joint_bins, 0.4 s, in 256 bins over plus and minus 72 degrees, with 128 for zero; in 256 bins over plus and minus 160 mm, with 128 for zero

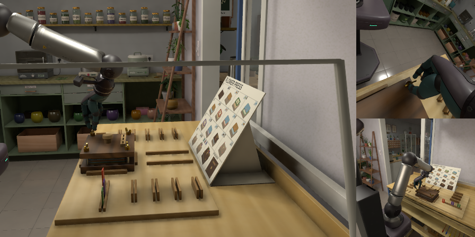R joints 9 26 12 88 25 89 -130, 451 86 117, 0 0 -100, -61 79 0, 8, tips 15 30 125, 15 63 126, 6 44 74, -10 40 66, -21 39 60. Torso joints 636. Base. Camera 615 -1172 427, 10 97 -23, 99 -11 -1

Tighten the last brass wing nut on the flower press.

129 128 127 131 131 122 131 21 128 128 128 128 128 128 128 128 128 128 128 128 128 128 128 128 128 128 128
